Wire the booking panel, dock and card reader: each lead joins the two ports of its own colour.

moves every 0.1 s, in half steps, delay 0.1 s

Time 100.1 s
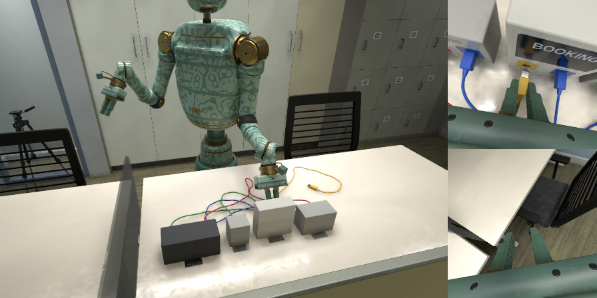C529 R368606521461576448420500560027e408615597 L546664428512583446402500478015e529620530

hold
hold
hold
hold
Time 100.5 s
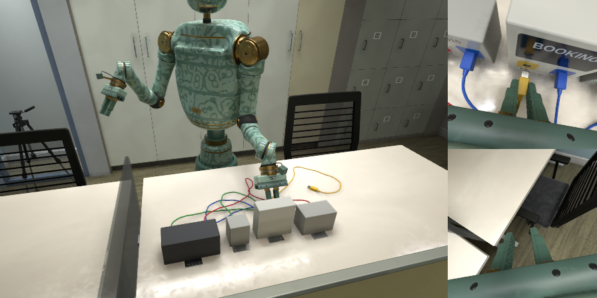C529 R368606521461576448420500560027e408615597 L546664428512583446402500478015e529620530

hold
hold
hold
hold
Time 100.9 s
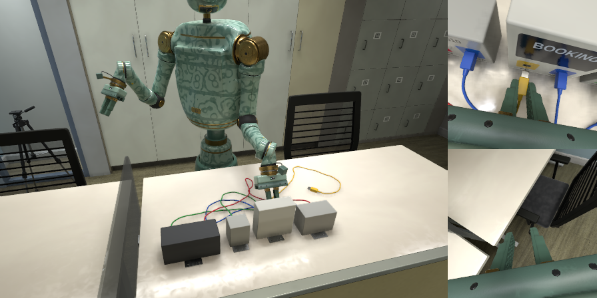C529 R368606521461576448420500560027e408615597 L546664428512583446402500478015e529620530

hold
hold
hold
hold
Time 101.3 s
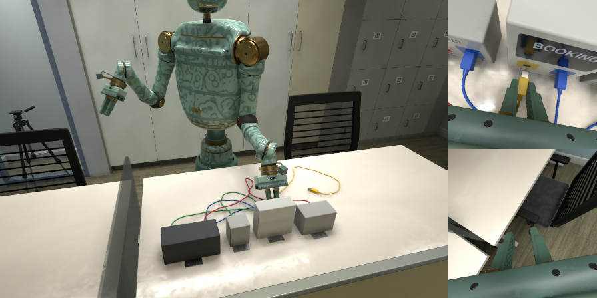C529 R368606521461576448420500560027e408615597 L546664428512583446402500478015e529620530

hold
hold
hold
hold
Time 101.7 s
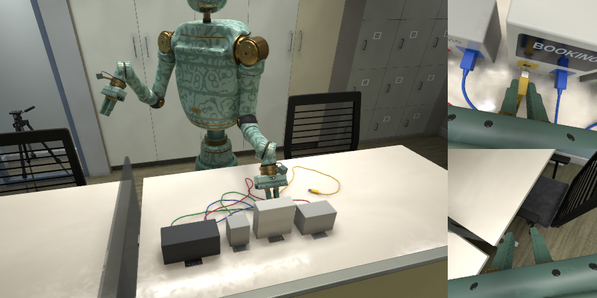C529 R368606521461576448420500560027e408615597 L546664428512583446402500478015e529620530

hold
hold
L498498498498498500500
L499496494496498499500
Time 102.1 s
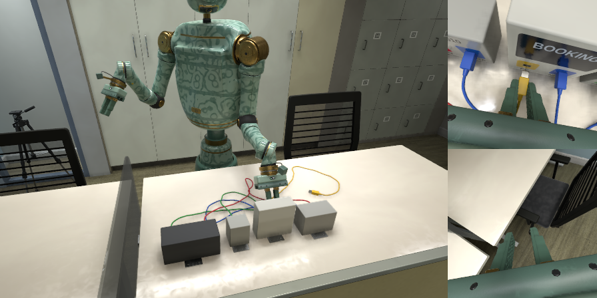C529 R368606521461576448420500560027e408615597 L546664428512583445402500478015e529620530

L500496492
L502498490
L504498491
L504498491
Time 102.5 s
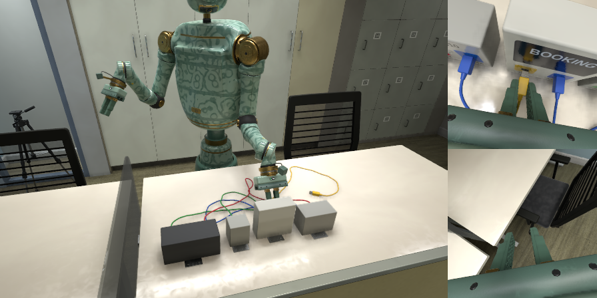C529 R368606521461576448420500560027e408615597 L546663426513582444403500478015e528620529

L502500490500498500500
L502498488
L503498486498500500500
L503498484
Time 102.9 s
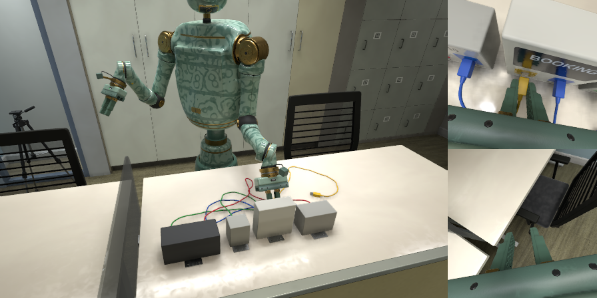C529 R368606521461576448420500560027e408615597 L547663425513582445403500477015e528620527

L503498484
L504498480
L504498478
L504498478
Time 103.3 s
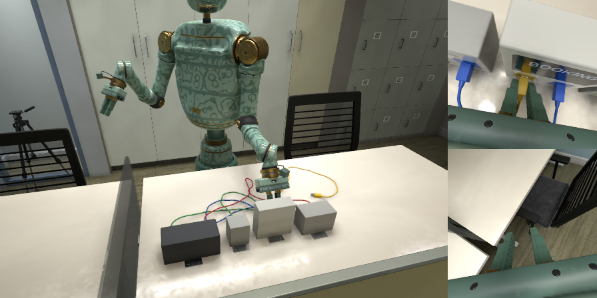C529 R368606521461576448420500560027e408615597 L547663423513583445403500477015e529619525

L504498476
L505498472
L506498469
L507498465
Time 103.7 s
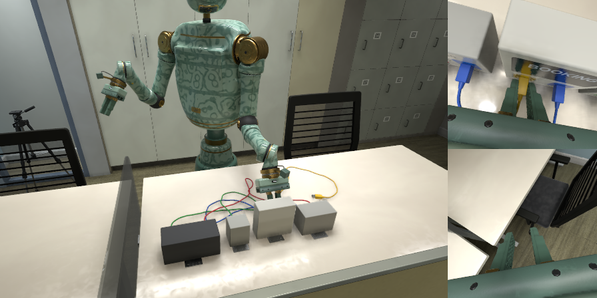C529 R368606522461576448420500560027e408615598 L547663423513583446403501477015e529619523

L501502494498500500500
L501502494496500499500
hold
hold
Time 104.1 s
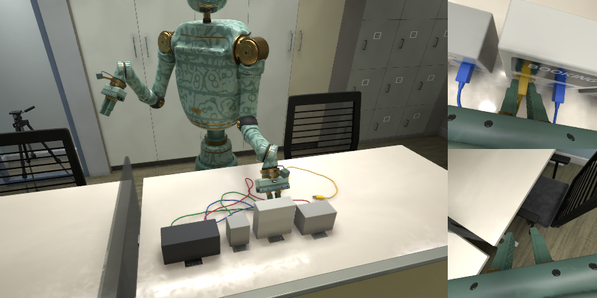C529 R368606521461576448420500560027e408615597 L547663423514583446403501477015e529619524

hold
hold
L499498496496500501500
L498498500
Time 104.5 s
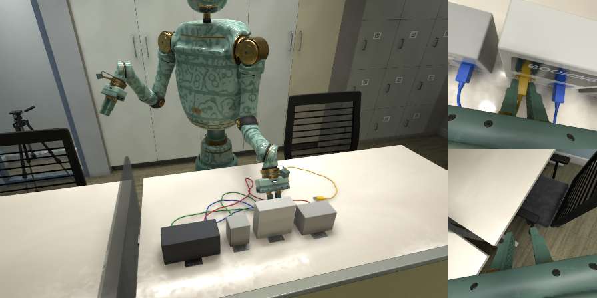C529 R368606521461576448420500560027e408615597 L547663423514583446403501477015e529619524

L501498496
L501498492
hold
hold
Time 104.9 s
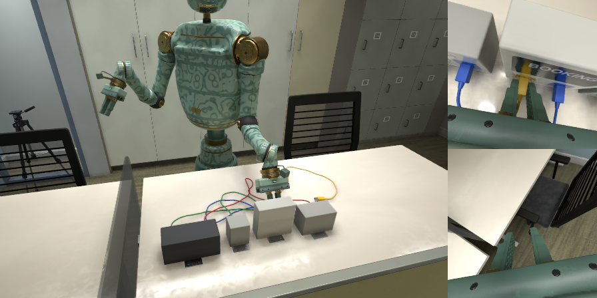C529 R368606521461576448420500560027e408615597 L547663423513583445403500477015e529619525

hold
L501498492
hold
hold
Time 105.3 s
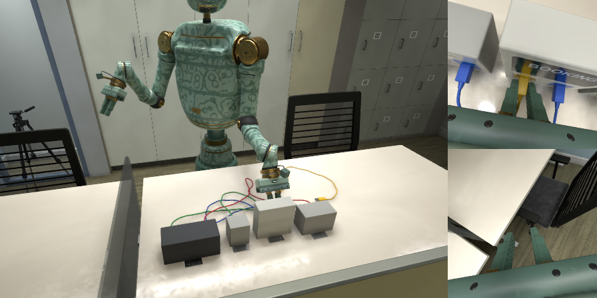C529 R368606521461576448420500560027e408615597 L547663423513583445403500477015e529619525

hold
hold
hold
hold
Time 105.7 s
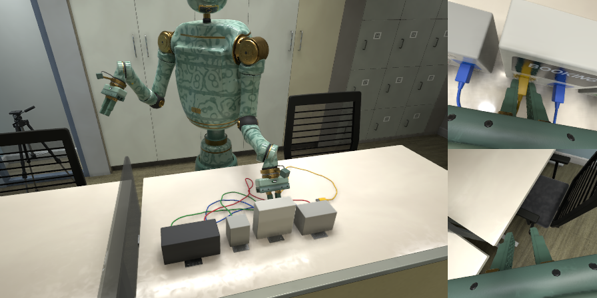C529 R368606521461576448420500560027e408615597 L547663423513583445403500477015e529619524

hold
hold
hold
L500500500500500500500
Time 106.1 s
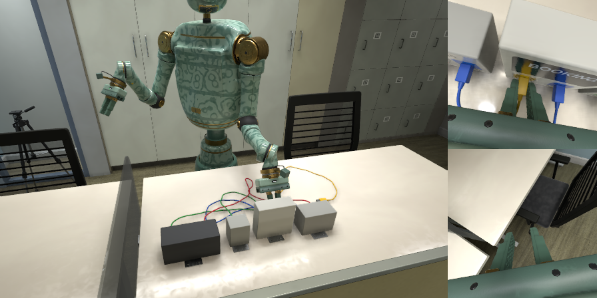C529 R368606521461576448420500560027e408615597 L547663423513583445403500477015e529619524

hold
hold
hold
L500500498500500500515
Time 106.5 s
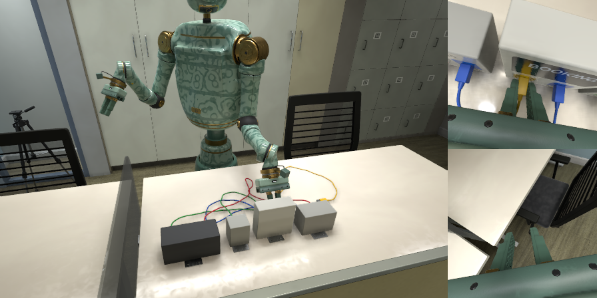C529 R368606521461576448420500560027e408615597 L547663423513583446403500477015e529619525

hold
hold
hold
hold
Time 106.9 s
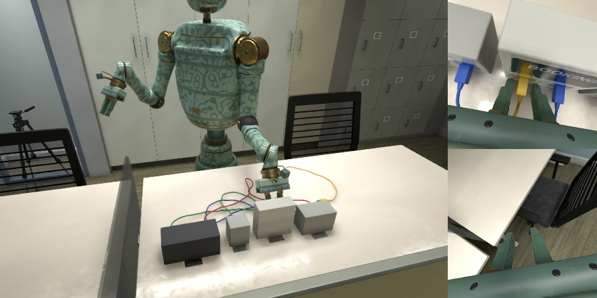C529 R368606521461576448420500560027e408615597 L547663423513583446403500477030e529619524

L500492502498500500500
L500482502496502499497
L502470509498510500500
L507456518498522502500
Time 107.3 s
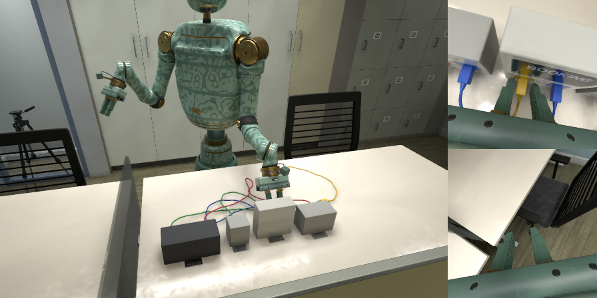C529 R368606521461576448420500560027e408615597 L547661423513582444403500478027e529619525

L516452521498530502500
L522456522500536502500
L528460524498538502500
L534464523498538502500
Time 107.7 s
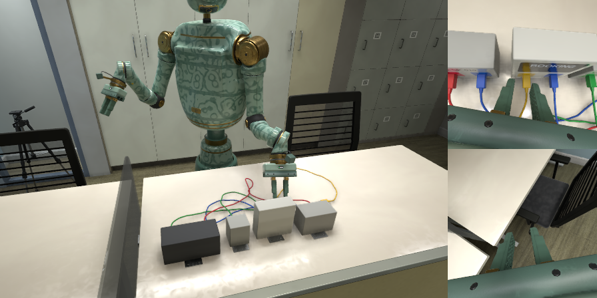C529 R368606521461576448420500560027e408615597 L551651428498581442400499502027e538619530

L538470523498538502500
L543474522498538502500
L545478523498538502500
L545480523500538502500e572470505
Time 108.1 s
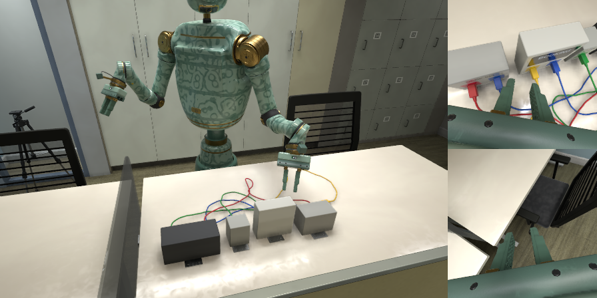C529 R368606521461576448420500560027e408615597 L560645433480580443405499531027e556615534

L545482521500538502500e565470500
L547484519498538502500e562466497
L549488519498538502500e556466496
L549490521498538502500e550466491
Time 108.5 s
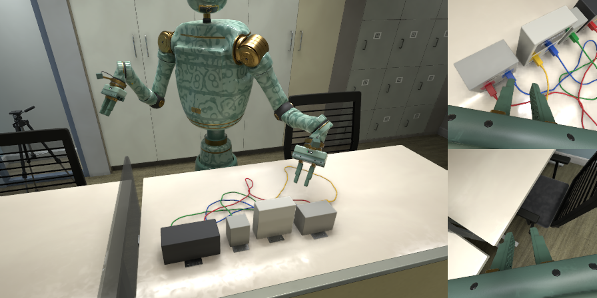C529 R368606521461576448420500560027e408615597 L569641437466579450416498554027e572608535

L549490521498538502500e547468487
L549490519498536502500e544468480
L549492519500536502500e541466475
L551494520500538502500
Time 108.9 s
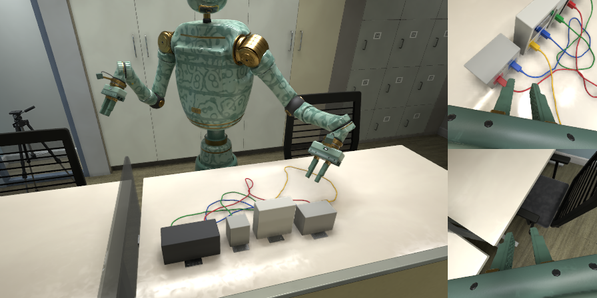C529 R368606521461576448420500560027e408615597 L580639442452578460435498576027e582601532

L551494520498538502500
L551496520498536500500
L549498519498536500500
L547498519498536500500
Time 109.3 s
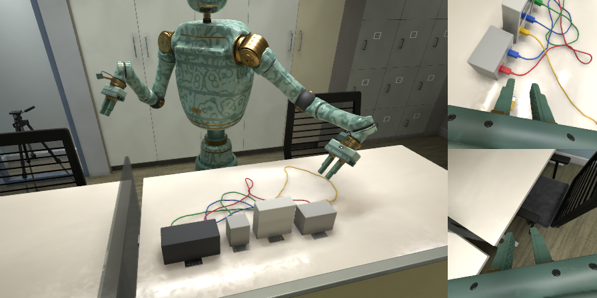C529 R368606521461576448420500560027e408615597 L593638447440577477463499593027e590593524

L536500515500534500500
L522500510500528500500
L511500506500518500500
L504500503500506500500
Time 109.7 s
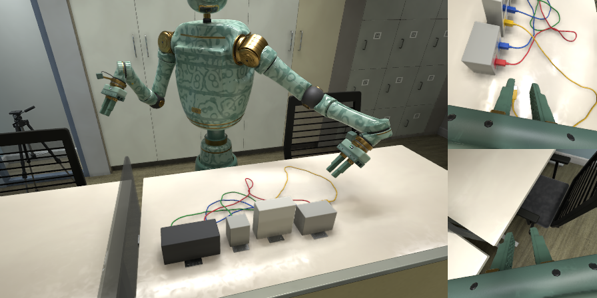C529 R368606521461576448420500560027e408615597 L600638450436576491486500599027e594586514

hold
hold
B499501500
B494506500
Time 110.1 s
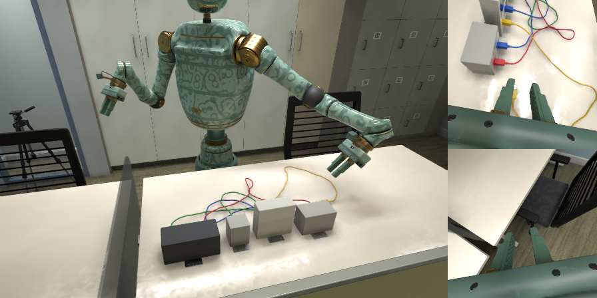C529 R368606521461576448420500560027e408615597 L600638450436576492487500599027e595585513

B488513499
B483518499
B482519499
B486515499
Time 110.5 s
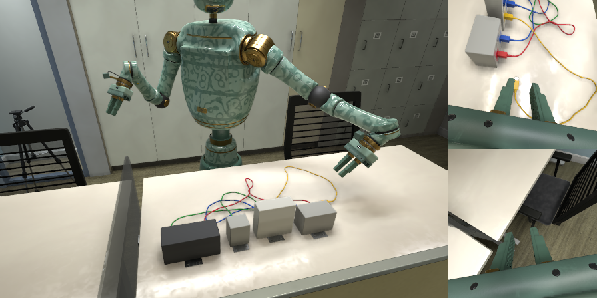C529 R377605522461576448420500560027e415615598 L609638451436576492487500599027e601585514

B492508499
L494496499
hold
hold
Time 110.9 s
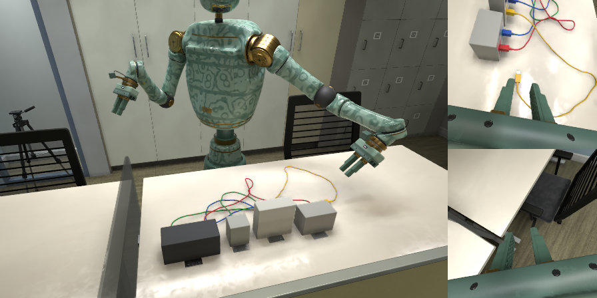C529 R381606523461576449420500560027e421615599 L613638451436576492487500599027e607585514

hold
hold
hold
L498500500
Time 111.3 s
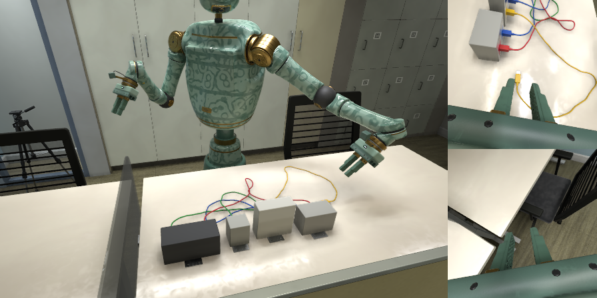C529 R381606523461576449420500560027e421615599 L612638451436576492487500599027e607585514

L498510500500498500500
L498526502500494500500
L498550502500492498500
L496568499500492498500
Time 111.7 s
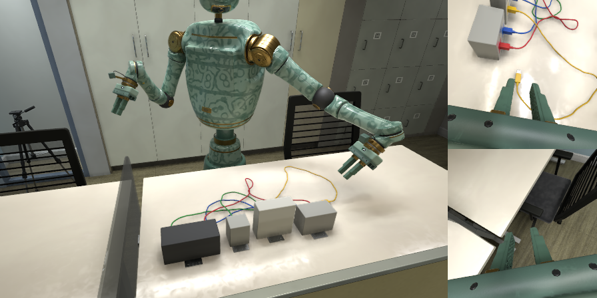C529 R381606523461576449420500560027e421615599 L612641451436576491485500599027e606587514

L492574499500492498500
L488568498498492498500
L490548498498494498500
L492528499500494498500
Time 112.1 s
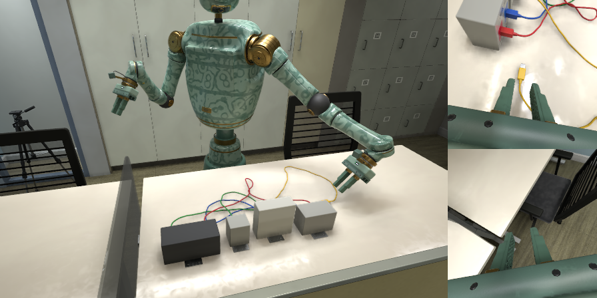C529 R381606523461576449420500560027e421615599 L610658451437577486479500598027e600592511

L496512497
hold
hold
hold
hold
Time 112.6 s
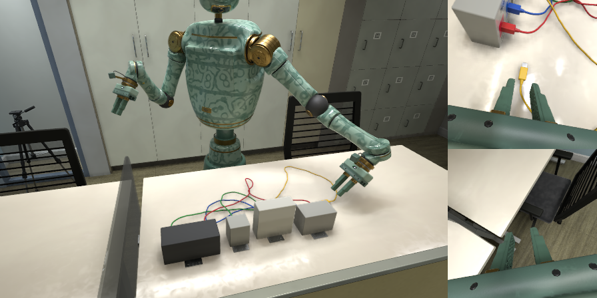C529 R381606523461576449420500560027e421615599 L609660450438577485477500597027e599593510

hold
Le509490504
Le521480508
Le525474507
Le526472505
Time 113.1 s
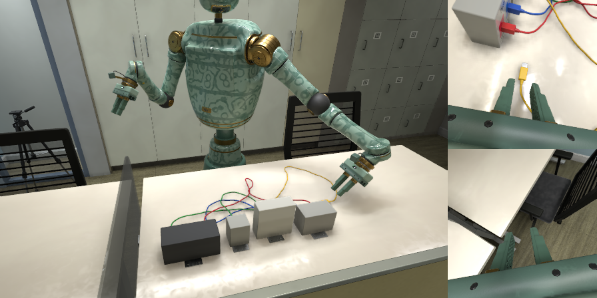C529 R381606523461576449420500560027e421615599 L609660450438577486477500597027e601591511

Le522470500
Le516476499
hold
hold
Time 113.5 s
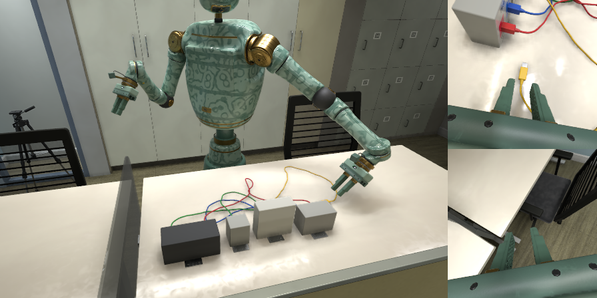C529 R381606523461576448420500560027e421615599 L609660450438577486477500597027e606585511

hold
hold
L486518499500498502500
L472536499500496502500
